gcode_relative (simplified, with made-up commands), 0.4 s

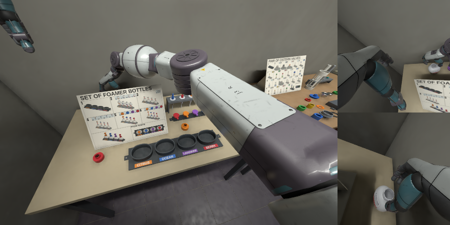R 931 191 139, 0 0 -100, 36 93 0, 70, tips 21 13 153, 34 103 155, 9 103 154. L 699 300 502, -1 0 -100, -85 -52 1, 119, tips 21 14 152, 30 -130 154, 6 -130 154. Base. Head -14 44. Camera 214 -21 581, 70 -18 -69, -25 -97 0

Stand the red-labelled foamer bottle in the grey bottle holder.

T1 G91 G1 X0.9 Y-0.1 Z-6.2 A0.0 B0.0 C0.0 S60.9
T1 M100 (thumb) -0.2 6.5 -0.3
T1 M100 (index) 0.0 -4.9 0.8
T1 M100 (middle) 0.0 -4.5 -0.1
